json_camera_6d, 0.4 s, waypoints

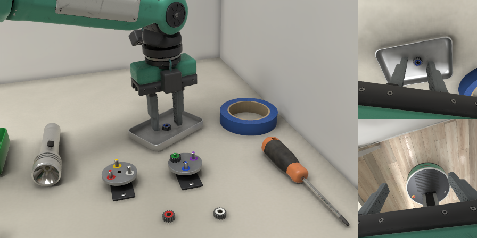R 293 117 -60, 3 88 48, 16 47 -87, 110. L -23 3 756, 4 88 48, 92 -22 34, 36. Camera 389, -3 -88 -48
{"right": {"position": [0.293, 0.117, -0.060], "rotation": [0.986, -0.105, 0.128, 0.162, 0.468, -0.869], "gripper": 0.110}, "left": {"position": [-0.023, 0.003, 0.756], "rotation": [-0.401, -0.424, 0.812, 0.915, -0.220, 0.337], "gripper": 0.036}}

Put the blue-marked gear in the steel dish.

{"right": {"position": [0.293, 0.117, -0.060], "rotation": [0.986, -0.106, 0.127, 0.163, 0.469, -0.868], "gripper": 0.110}, "left": {"position": [-0.032, -0.050, 0.708], "rotation": [-0.401, -0.423, 0.812, 0.915, -0.219, 0.338], "gripper": 0.061}}
